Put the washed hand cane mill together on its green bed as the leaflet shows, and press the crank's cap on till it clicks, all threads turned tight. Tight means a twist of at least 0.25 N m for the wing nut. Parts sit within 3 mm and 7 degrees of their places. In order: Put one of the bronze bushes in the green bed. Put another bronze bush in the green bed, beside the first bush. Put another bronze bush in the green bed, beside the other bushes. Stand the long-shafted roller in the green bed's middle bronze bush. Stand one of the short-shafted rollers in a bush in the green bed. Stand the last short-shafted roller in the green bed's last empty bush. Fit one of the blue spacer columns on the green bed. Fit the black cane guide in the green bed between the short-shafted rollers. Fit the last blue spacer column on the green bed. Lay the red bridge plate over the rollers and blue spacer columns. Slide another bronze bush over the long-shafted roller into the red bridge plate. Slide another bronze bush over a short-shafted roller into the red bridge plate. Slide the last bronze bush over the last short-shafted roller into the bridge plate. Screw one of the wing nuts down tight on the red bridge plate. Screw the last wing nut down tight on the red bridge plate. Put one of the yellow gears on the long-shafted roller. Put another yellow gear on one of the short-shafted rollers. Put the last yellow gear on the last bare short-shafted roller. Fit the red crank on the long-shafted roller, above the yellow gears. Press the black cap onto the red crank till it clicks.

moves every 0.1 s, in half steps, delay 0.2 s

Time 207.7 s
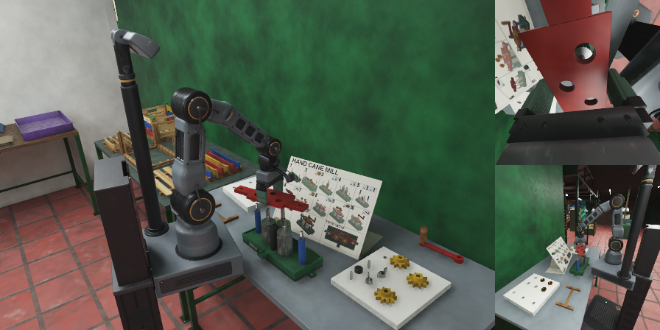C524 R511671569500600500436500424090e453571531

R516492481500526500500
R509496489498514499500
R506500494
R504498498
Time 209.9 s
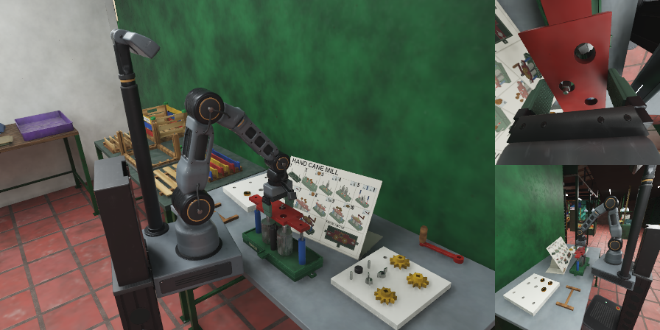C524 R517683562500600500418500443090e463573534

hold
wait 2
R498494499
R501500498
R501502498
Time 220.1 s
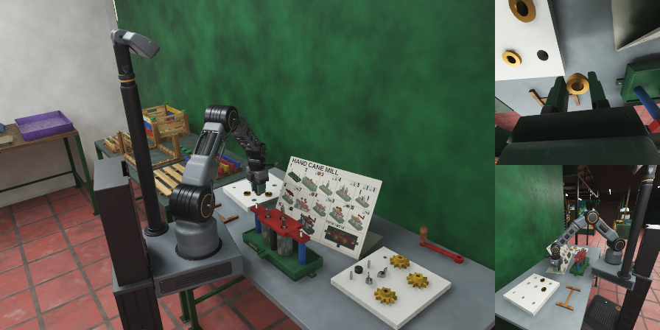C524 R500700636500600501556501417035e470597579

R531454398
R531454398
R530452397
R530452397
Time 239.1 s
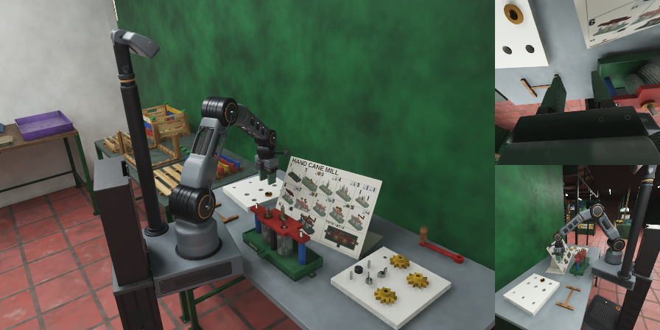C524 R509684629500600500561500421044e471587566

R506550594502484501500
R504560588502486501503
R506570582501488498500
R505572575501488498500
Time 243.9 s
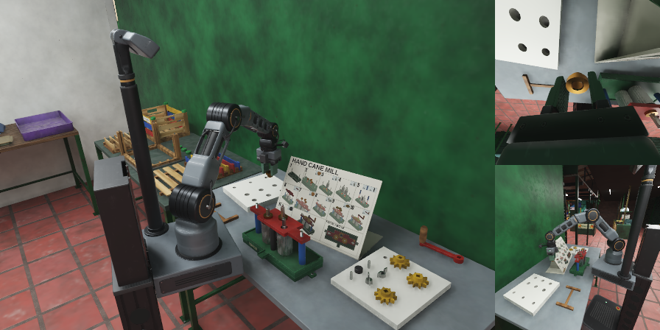C524 R513679638500600501578500437035e473592572

R509488389
R510490390
R510490390
R510490390
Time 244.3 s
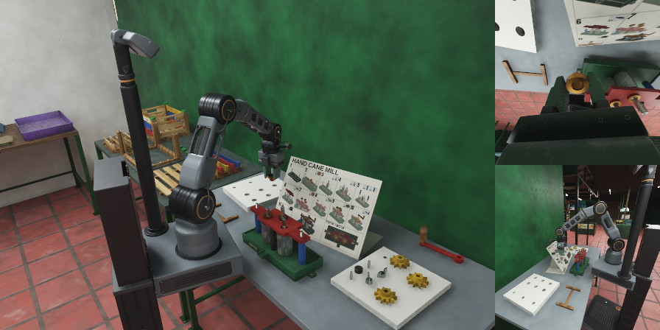C524 R514674616500600501578500438035e469581557

R509490389
R508490391
R508488391
R509490392
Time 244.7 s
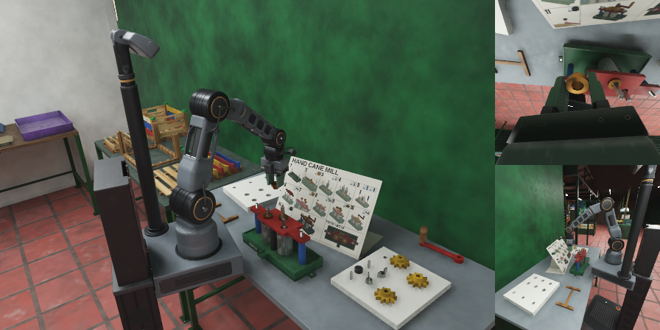C524 R517672593500600501578500438035e464575544

R510494390
R511498393
R509510401
R507522412
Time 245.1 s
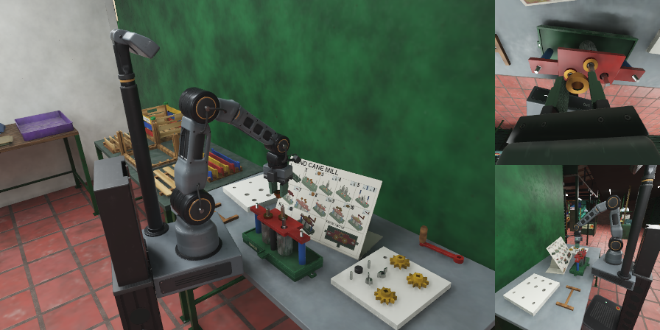C524 R518670573500600500578500437035e458572533

R506528439
R505526468
R503516488
hold
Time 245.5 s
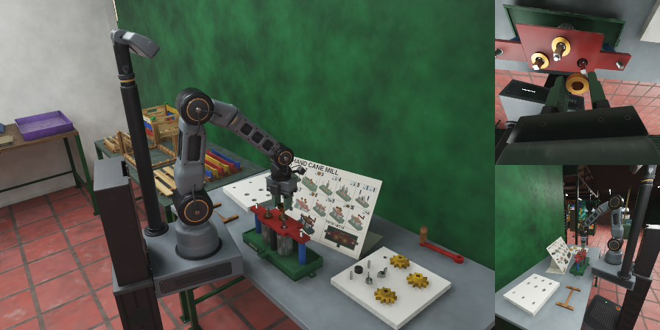C524 R520674552500600500578500437035e456571529

hold
R500500500
hold
hold
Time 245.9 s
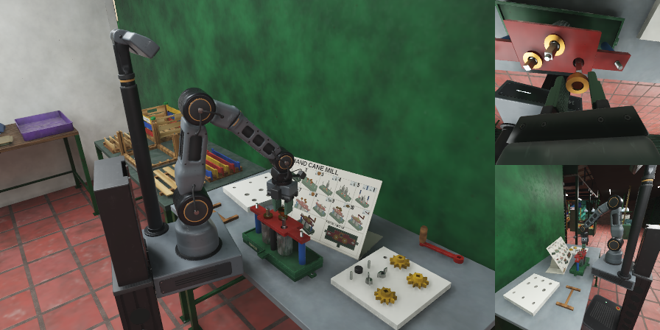C524 R520676550500600500578500438035e457572530

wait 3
R501506498502500501500
R502512497
R502516497
R502516497501500498500
R499516497
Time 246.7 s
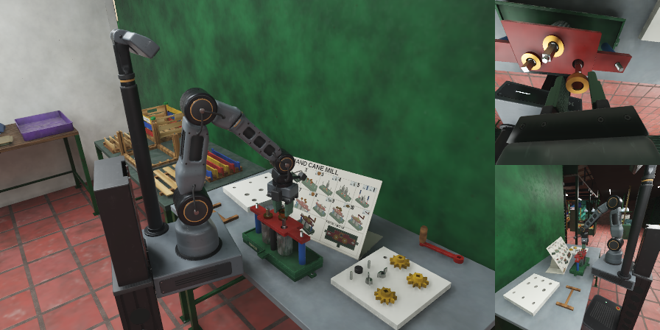C524 R520678550500600500578500437035e459572530

R498514499
hold
hold
hold
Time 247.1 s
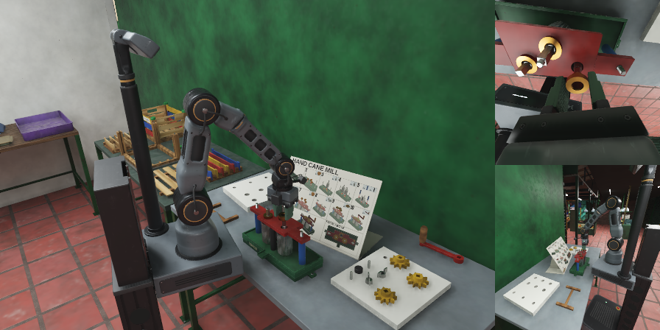C524 R520681550501600501578500437035e461572531

R500512500
R502524501
R502528501
R500526500
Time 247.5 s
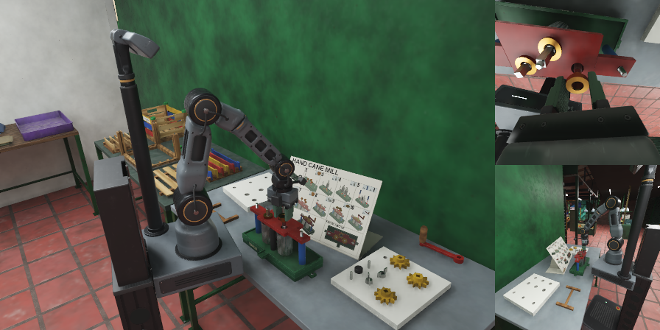C524 R520683550501600501578500437035e462572531

R500522500
R500518500
R500516500
R500516500
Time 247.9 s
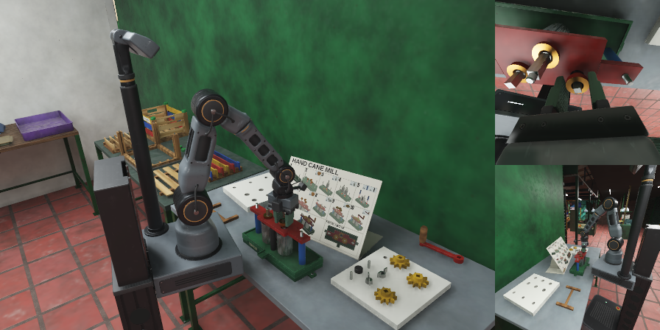C524 R521688550500600501578500437035e466574532

R500514500
R500514500
hold
hold
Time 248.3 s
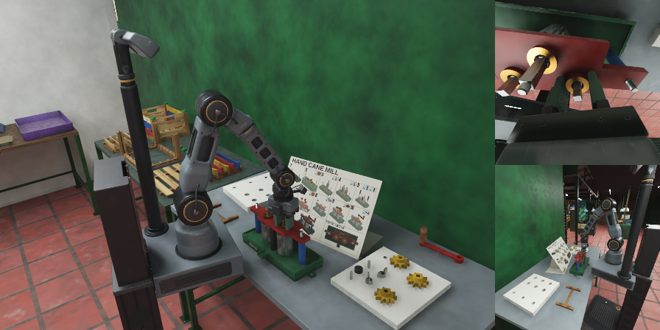C524 R521691550501600501578500437035e469575533

R500504500500500500510
R500504500500500500509
hold
hold
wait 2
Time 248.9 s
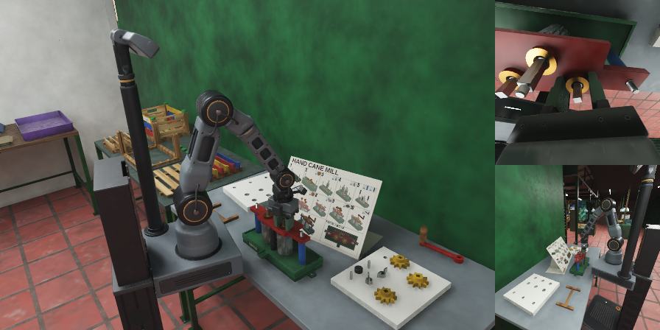C524 R521692550501600501578500437039e470575533

R500496500
R500484500
R500468500
R500452500
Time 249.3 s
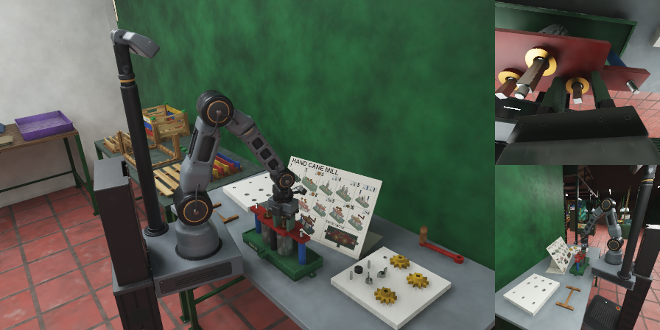C524 R520692550500600501578500437044e470575534

R504446498
R521452487500498500500
R546464473499496502500
R569488457499494502500
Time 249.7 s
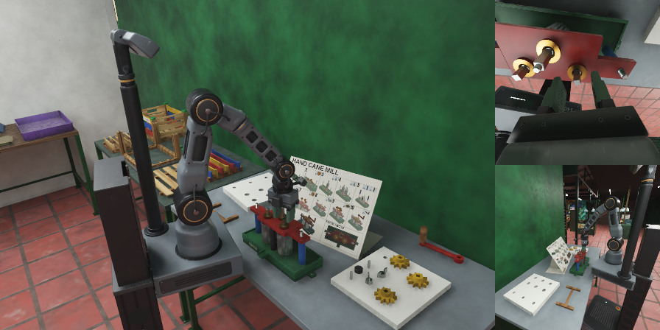C524 R521682549501600501578500438044e463573531

R583510449500492500500
R588524445500492500500
R589528443500492500500
R588534445498492499500
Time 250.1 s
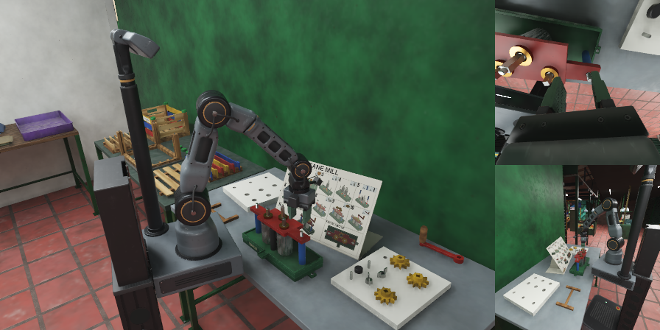C524 R536680540500600501581500441044e469574530

R587540446498492499497
R584548447498494499500
R581552448501494498500
R581554448501492498500
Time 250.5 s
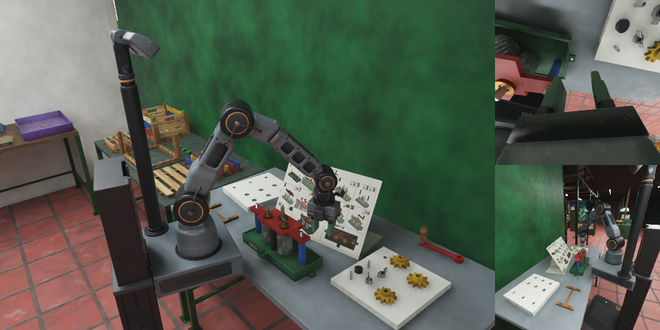C524 R552686530500600500584501446044e486582527

R580556449498492499500
R580556449498494499500
R579556451498494499497
R573556454499494497500
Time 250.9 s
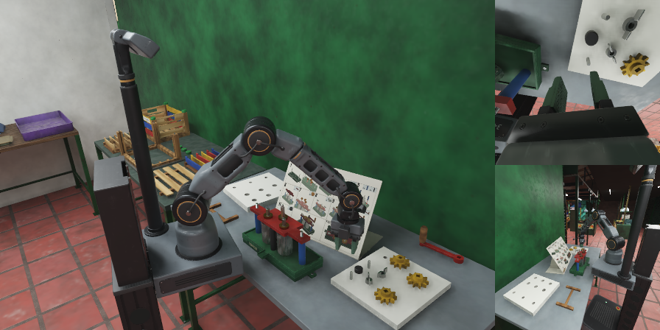C524 R571699517499600500587501451041e502595522

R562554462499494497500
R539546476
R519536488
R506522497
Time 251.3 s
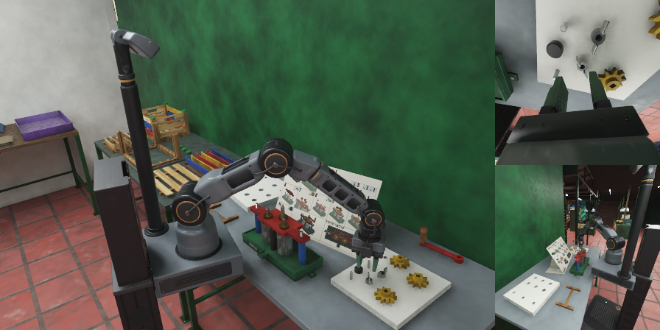C524 R584710508500600500589500454038e513611517

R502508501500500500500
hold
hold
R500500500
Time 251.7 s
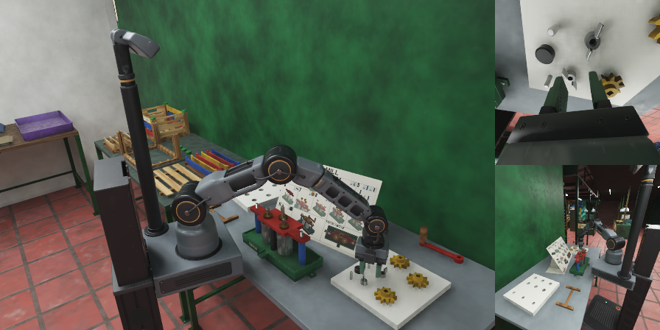C524 R586714507500600500589500454038e516616517

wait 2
R496488500500498500500
R491478499500492500500
R489480498500472500500
R488488497500454500500
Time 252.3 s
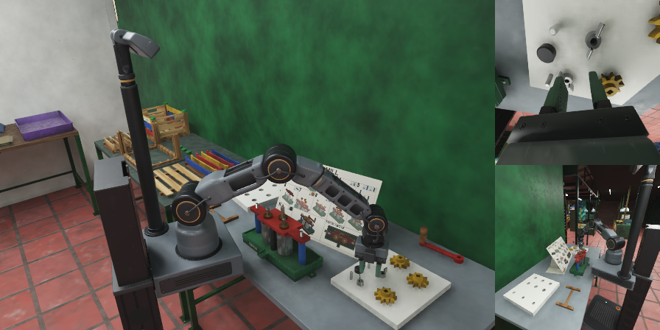C524 R586713507500600500589500455038e515616517

R483490497500442500500
R480488498500436500500
R480490498502434501500
R483496497502436501500
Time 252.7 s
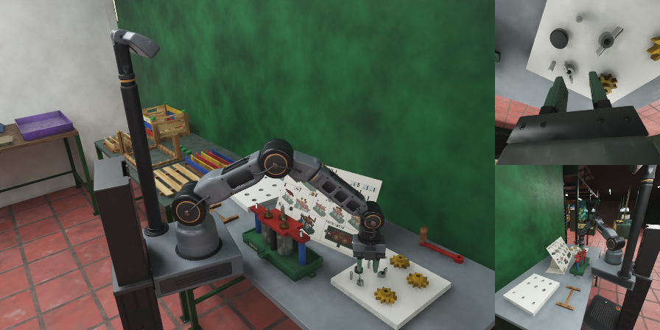C524 R582709507500600500599500488038e513611517

R483512497500448500500
R485524498500464500500
R491526499500482500500
R497522498500494500500
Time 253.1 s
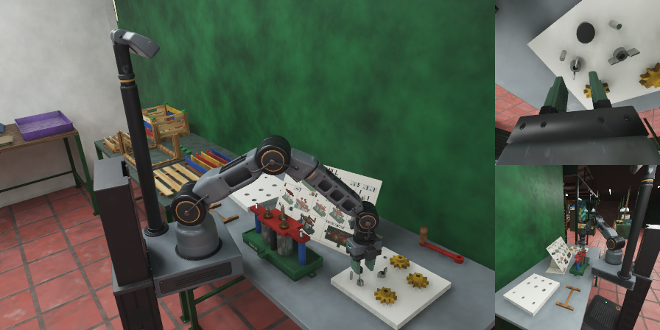C524 R578710506500600500595500530038e511608516

R498514499
hold
hold
hold
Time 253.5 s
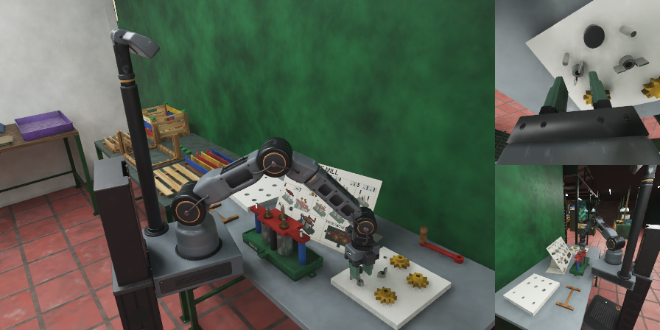C524 R578714506500600500594500535038e512610516

hold
R502510501500498500500
R502522501500494500500
R502534501
R500538500
R500534500500498500500
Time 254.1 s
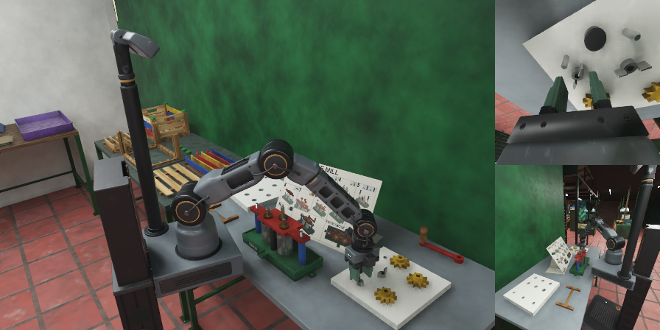C524 R578717506500600500593500537038e513611516

R500524500
hold
hold
R500500500
